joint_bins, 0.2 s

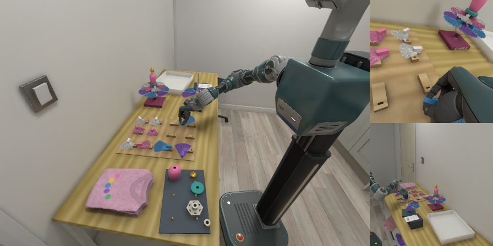R joints 7 62 -28 124 18 -84 106, 456 -311 45, 21 16 -97, 54 -84 -2, 1, tips 15 35 123, 16 57 125, 7 44 71, -10 41 63, -21 40 57. Torso joints 706. Base. Camera 534 480 634, -9 -80 -60, -99 10 2

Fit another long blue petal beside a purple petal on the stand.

121 142 145 138 141 115 143 0 128 125 129 128 131 129 128 128 127 128 128 128 128 128 128 128 128 128 128
